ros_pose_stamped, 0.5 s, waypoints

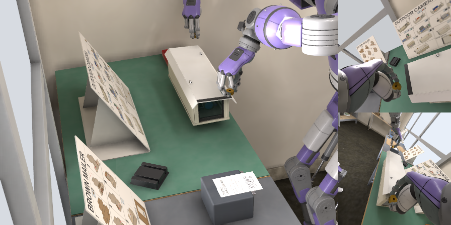R 422 -313 143, 0 0 -100, 38 92 0, 18, tips 13 30 124, 24 63 125, 6 63 126, -10 43 56. L 440 128 140, 0 0 -100, -93 -36 0, 17, tips 15 -30 124, 24 -63 126, 6 -61 125, -10 -43 56. Base. Camera 908 1471 959, -17 -83 -53, -97 24 -6
right_pose: {position: {x: 0.4220, y: -0.3133, z: 0.1433}, orientation: {x: -0.196, y: -0.981, z: 0.001, w: 0.000}}
right_gripper: {position: 0.0178}
right_thumb: {thumb_x: 0.0135, thumb_y: 0.0301, thumb_z: 0.1242}
right_index: {index_x: 0.0242, index_y: 0.0627, index_z: 0.1252}
right_middle: {middle_x: 0.0062, middle_y: 0.0631, middle_z: 0.1260}
right_ring: {ring_x: -0.0101, ring_y: 0.0430, ring_z: 0.0557}
left_pose: {position: {x: 0.4404, y: 0.1281, z: 0.1403}, orientation: {x: 0.824, y: -0.566, z: 0.000, w: 0.001}}
left_gripper: {position: 0.0169}
left_thumb: {thumb_x: 0.0150, thumb_y: -0.0299, thumb_z: 0.1242}
left_index: {index_x: 0.0243, index_y: -0.0625, index_z: 0.1257}
left_middle: {middle_x: 0.0063, middle_y: -0.0612, middle_z: 0.1254}
left_ring: {ring_x: -0.0100, ring_y: -0.0433, ring_z: 0.0560}
base: {forward: 0.0000, left: 0.0000, turn_left: 0.000}

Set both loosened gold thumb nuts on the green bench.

right_pose: {position: {x: 0.4148, y: -0.3424, z: 0.0633}, orientation: {x: -0.552, y: -0.834, z: 0.002, w: 0.000}}
right_gripper: {position: 0.0031}
right_thumb: {thumb_x: 0.0154, thumb_y: 0.0430, thumb_z: 0.1208}
right_index: {index_x: 0.0227, index_y: 0.0554, index_z: 0.1231}
right_middle: {middle_x: 0.0060, middle_y: 0.0572, middle_z: 0.1240}
right_ring: {ring_x: -0.0100, ring_y: 0.0430, ring_z: 0.0556}
left_pose: {position: {x: 0.4257, y: 0.1523, z: 0.0303}, orientation: {x: 0.726, y: -0.688, z: -0.004, w: 0.003}}
left_gripper: {position: 0.0024}
left_thumb: {thumb_x: 0.0172, thumb_y: -0.0452, thumb_z: 0.1194}
left_index: {index_x: 0.0225, index_y: -0.0531, index_z: 0.1228}
left_middle: {middle_x: 0.0061, middle_y: -0.0569, middle_z: 0.1239}
left_ring: {ring_x: -0.0100, ring_y: -0.0424, ring_z: 0.0560}
base: {forward: 0.0000, left: -0.0002, turn_left: 0.000}
